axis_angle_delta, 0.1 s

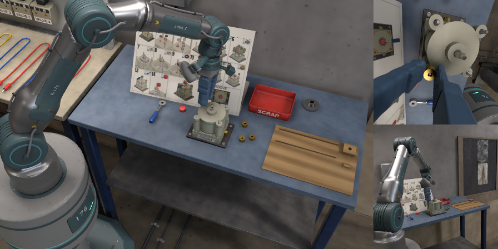R 440 400 111, -3 -20 -98, -14 -97 20, 19. Base. Camera 730 -508 1055, -24 62 -75, 94 35 -1

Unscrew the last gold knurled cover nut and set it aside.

position: 0.3 0.0 0.0; rotation: -0.02 0.00 1.00 29.3; gripper: 0.0
base: 0.0 0.0 0.0
